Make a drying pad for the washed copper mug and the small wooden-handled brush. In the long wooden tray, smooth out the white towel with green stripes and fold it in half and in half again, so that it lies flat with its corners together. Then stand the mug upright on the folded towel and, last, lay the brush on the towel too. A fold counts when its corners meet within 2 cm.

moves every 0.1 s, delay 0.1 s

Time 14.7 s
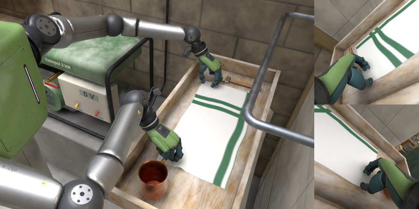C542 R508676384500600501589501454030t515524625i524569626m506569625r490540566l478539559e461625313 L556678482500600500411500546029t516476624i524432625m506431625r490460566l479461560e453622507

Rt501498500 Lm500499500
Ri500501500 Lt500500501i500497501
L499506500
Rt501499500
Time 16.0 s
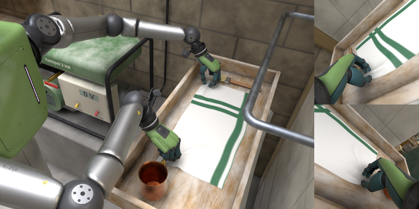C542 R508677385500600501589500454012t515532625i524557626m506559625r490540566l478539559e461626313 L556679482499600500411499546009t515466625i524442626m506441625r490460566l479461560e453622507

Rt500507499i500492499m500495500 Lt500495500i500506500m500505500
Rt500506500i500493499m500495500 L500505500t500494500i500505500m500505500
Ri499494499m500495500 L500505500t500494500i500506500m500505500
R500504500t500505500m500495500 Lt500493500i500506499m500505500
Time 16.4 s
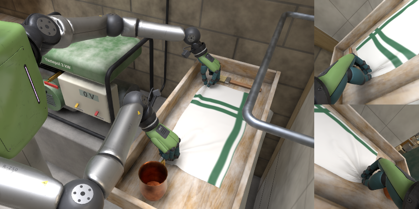C542 R508678385500600501589501454000t515538625i524549626m506553626r490540566l478539559e461626314 L556679482499600500411499546000t515462625i524448626m507446626r490460566l479461560e453623507

Rt500507500i499497499m500495500 Lt500492499m500506500
Rt500508499m500495499 Lt500495498i499503499m500503499
Rt501509497i499497499m500497498 Lt501487496i498506498m499506497r500500498l500500499
Rt502516494i498493497m499494496r500500497l501500498 Lt501480493i497509497m499509495r500500497l501500497
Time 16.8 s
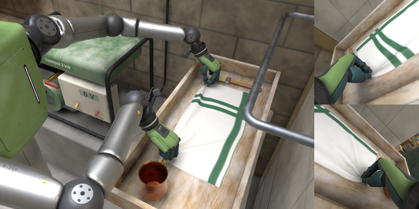C542 R508677385500600501589501454000t515540626i524548625m506550626r490540566l478539559e461626314 L556679482500600500411500546000t515462626i525450626m507448626r490460566l479461560e453622507

R500505499t502521491i497491496m499491495 Lt502476492i496510496m499510495
Rt502519492r500500497l501500497 L499505500r500500497l501499497
Rr500500497 Lr500500497l501500497
Rr500500497l501500498 L500505500
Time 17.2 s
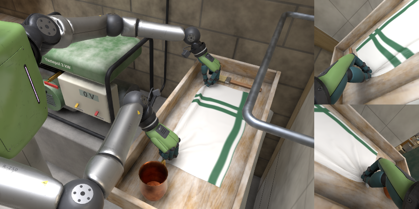C542 R508677385500600501589500454000t515544624i524547625m506549625r490540562l479539556e461626314 L556679482500600500411500546000t515460626i523450626m508448626r491460562l479460556e453622507

Rr500500497l500500498 Lr500500497l500500498
Rr500500497l500500498 Ll500500498
Rl500500498 Lr499500497l500500498
Rr500501497l500501498 Lr499499497l500499498
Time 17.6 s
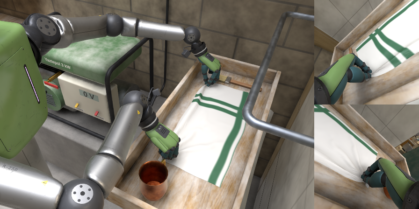C542 R508677385500600501589500454000t515544624i524547625m506548625r491540559l479539554e461626314 L556679482500600500411500546000t515460626i523450626m508448626r491460559l479461554e453622507

Rl500501498
Ll500499499
Rr499501499l500501499 Lr500499499l500499499
Lr500498499
Rr499502499l500501499 Ll500499499
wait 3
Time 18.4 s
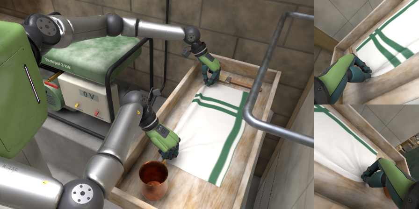C542 R508677385500600501589500454000t515545624i524547625m506548625r490543556l478541551e461626314 L556679482500600500411500546000t515460626i523450626m508448626r490458556l478458551e453622507

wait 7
R501496499 L500498500
R501487499 L500489500
R502478499 L501479499
R501475499t502515494 L501474499
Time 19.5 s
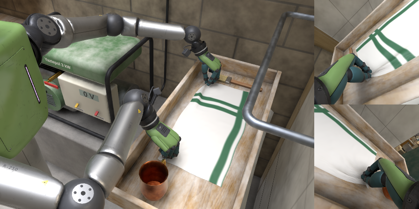C542 R509674384499600500589501454000t515545623i524547625m506548625r490543556l478541551e461624313 L556676482499600500411499546000t515460626i523450626m508448626r490458556l478458551e453621507

R501484500 L501483500
R501494500
Rt500501500i499501500m500501500r500500502l501500501
Rr500499504l501499504
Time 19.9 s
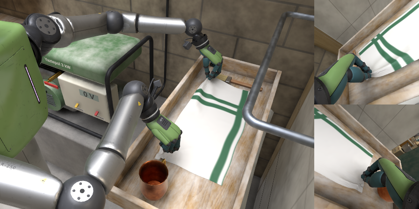C542 R509668384500600500589501454000t515545624i524548625m506548625r490543556l478541551e462622313 L556670482499600500411499546000t515460626i523450626m508448626r490458556l478458551e453620507

Rt501506498i498498499m500498498r500499505
Rr500500501l500500501
Rt500501499i499499499m500499499
Rt501500499r500499500l501500500
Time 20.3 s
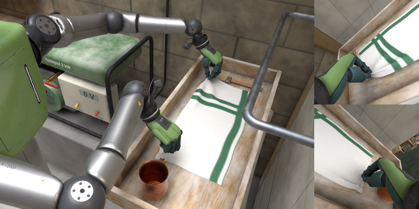C542 R509668384500600500589501454000t515545624i524550626m506550625r490542560l478541554e462622313 L556670482499600500411499546000t515460626i523450626m508448626r490458556l478458551e453620507

Rt501501499i500499500r500499502l501499502
Rt501502499
Rm499500500l500500501
Rr500500499
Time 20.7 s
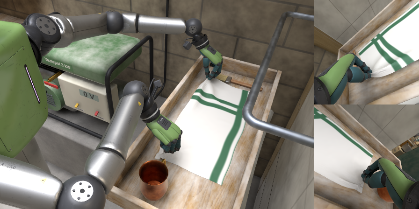C542 R509668384500600500589501454000t516544623i524551626m506550625r490541561l479540555e462622313 L556670482499600500411499546000t515460626i523450626m508448626r490458556l478458551e453620507

Rr500500499
hold
hold
Rt501501499
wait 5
R499502501t501501499i500500499m500501500
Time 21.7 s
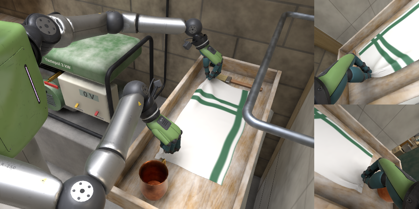C542 R509668384500600500589501454000t515544623i524551626m505550625r490541561l478540555e462622313 L556670482499600500411499546000t515460626i523450626m508448626r490458556l478458551e453620507

R498505501t501493501i501507501m500507501r500500502l500499501
R498508501t500483501i502515501m500515501l501499503
R498509501t500480501i501519501m500517501l501499504
R497509502i500513499m501513500r500500502
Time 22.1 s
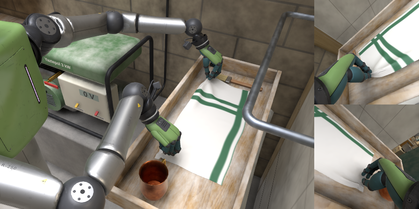C542 R508671385499600500589501454018t515530624i526564627m505563626r490541563l479539558e461623313 L556670482499600500411499546000t515460626i523450626m508448626r490458556l478458551e453620507

R497509502i498507499r500500502l500500502e500501501
R498507501t500498500r500500502
R499505500i499500500r500500502
hold
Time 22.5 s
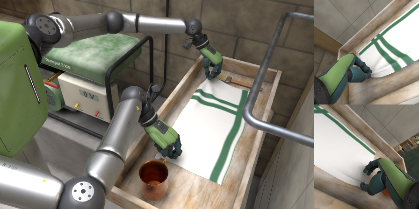C542 R507674385500600500589501454032t515523624i524570626m506570625r490541565l479539560e461624314 L556670482499600500411499546000t515460626i523450626m508448626r490458556l478458551e453620507

Rt500501501r500499501
hold
hold
hold
hold
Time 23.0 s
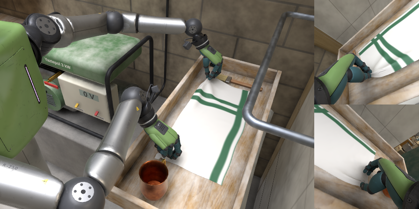C542 R507674385500600500589501454031t515524625i524570626m506570626r490540566l479539560e461624314 L556670482499600500411499546000t514460626i523450626m508448626r490458556l478458551e453620507

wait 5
R500502501
R500506500
R500510500
R500510499
R500508500
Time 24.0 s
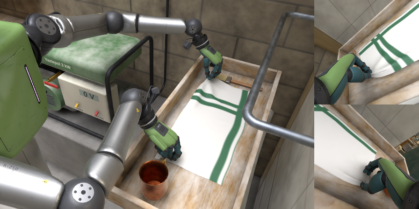C542 R507676385500600501589500454030t515524625i524569626m506569625r490540566l479539560e461626314 L556670482499600500411499546000t514460626i523450626m508448626r490458556l478458551e453620507

Rm501500500
R499506500
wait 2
Rt500502500i500499500m500499501
R499505500t500506500i500495500m500496500
Rm500495500
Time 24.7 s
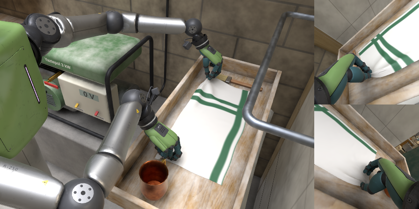C542 R507676385500600501589500454030t515524625i524569625m507569625r490540566l479539560e461626314 L556670482499600500411499546000t514460626i523450626m508448626r490458556l478458551e453620507

R500504500t500506500i500495500m500495500
R500504499t500506500i500495500m500495500
Rt501506500i500495500m500495500
Rt501506500i500494500m500495500
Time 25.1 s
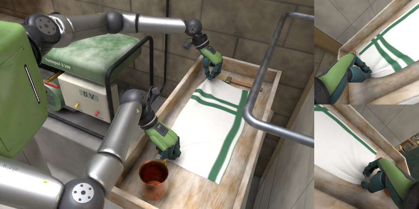C542 R507676385500600501589501454018t514529625i524563626m507562625r490540566l479539560e461626314 L556670482499600500411499546000t514460626i523450626m508448626r490458556l478458551e453620507

R499503499t501507499i500494500m500495500
Rt500507499i500494500m500495500
R500504499t500507500i500494500m500495500
Ri500494500m500495500
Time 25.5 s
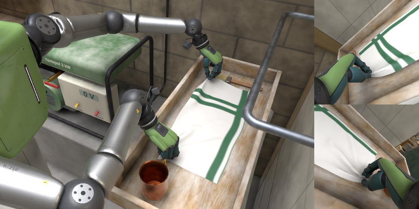C542 R507676385500600501589500454005t515536624i524556626m507556625r490540566l479539560e461626314 L556670482499600500411499546000t514460626i523450626m508448626r490458556l478458551e453620507

Rt500505500i500494499m500495500
R499504500t500503499i499493498m499499499
Rt500510497i499495498m499495498l500500499
Rt501517494i498494497m499492496r500500497l500500497
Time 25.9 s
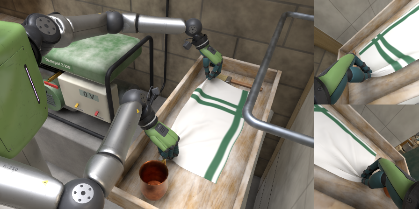C542 R508676385500600501589500454001t515537625i524550626m506555626r490540566l479539560e461626314 L556670482499600500411499546000t514460626i523450626m508448626r490458556l478458551e453620507

R499503500t502522492i497491497m499490496l501500497
Rt502521492r500500497
Rr500500497l501501497
hold
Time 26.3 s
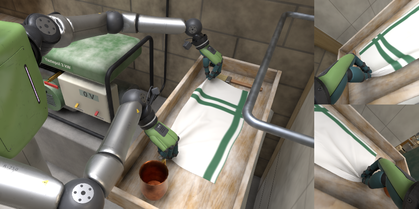C542 R507676385500600501589501454000t515539625i524550626m506553625r490540563l479539557e461626314 L556670482499600500411499546000t514460626i523450626m508448626r490458556l478458551e453620507

Ri497491496r500500497
Rt502521492r500500497l500500498
Rl500500498
Rr500501497l500500498
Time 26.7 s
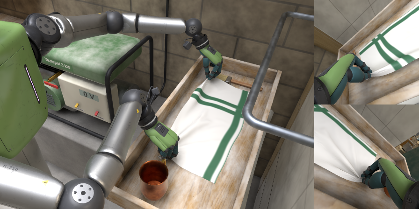C542 R507676385500600501589501454000t515539625i525550626m505553625r490540559l479540554e461626314 L556670482499600500411499546000t514460626i523450626m508448626r490458556l478458551e453620507

Rl500501498
hold
Rr499501499
Rl500501499
Rr500502499
hold
R500500499 L500497500
R500490499 L501489499
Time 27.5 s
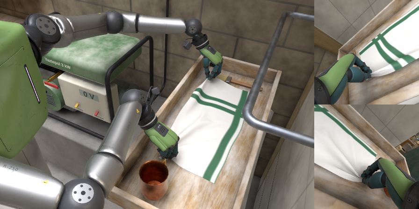C542 R507676385500600501589501454000t515539625i525551626m505553625r490543556l478542551e461626314 L556670482499600500411499546000t514460626i523450626m508448626r490458556l478458551e453619507

R500476498 L501478498
R500462497e508471496 L500468498
R500455497e509462495 L500462498
R501452497e507461496 L501459498
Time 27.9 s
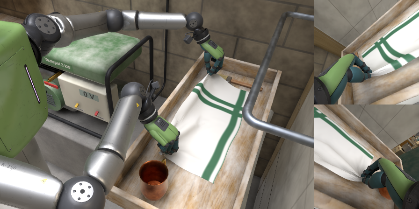C542 R507664384500600500589500454000t515540625i525551626m505553625r490543556l478542551e463615312 L557659481499600500411499546000t514460626i523450626m508448626r490458556l478458551e454616508

R500452497e506455497 L500459498500500499500
R499452497e504448497 L499460498
R497452498e500445498 L498460499
R496452499e497442500 L497459499
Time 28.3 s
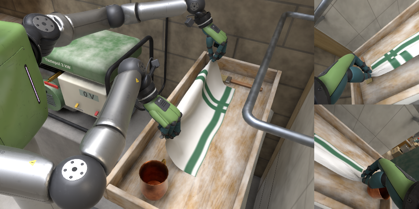C542 R507643383500600500589500454000t515540625i525551626m505553625r490543556l478542551e465594311 L557641481500600500411500546000t514460626i523450626m508448626r490458556l478458551e456612507

R496453499e494447501 L496460500
R496456500500500500500e491454501 L496463500
R496462500e492465501 L496469500
R497471500e494477501 L497476500
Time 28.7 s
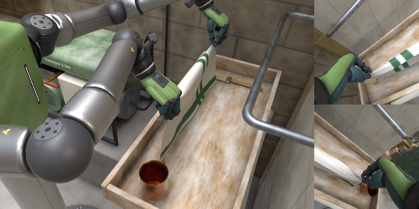C542 R505624383500600500589500454000t515540625i525551626m505553625r490543556l478542551e462574311 L555625480500600500411500546000t514460626i523450626m508448626r490458556l478458551e459608506

R499481500e495483501 L498484500
R500490500e497489501 L500492500
hold
L500501500
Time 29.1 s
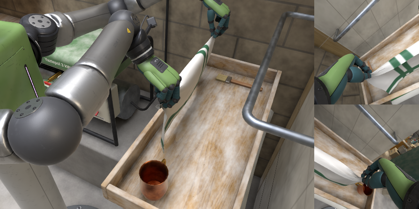C542 R504617383500600500589500454000t515540625i525551626m505553625r490543556l478542551e460569311 L554619481500600500411500546000t514460626i523450626m508448626r490458556l478458551e460607506

hold
hold
hold
hold
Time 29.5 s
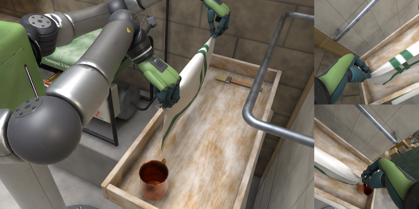C542 R504617383500600500589500454000t515540625i525551626m505553625r490543556l478542551e460569311 L554619480500600500411500546000t514460626i523450626m508448626r490458556l478458551e460607506

hold
hold
hold
hold
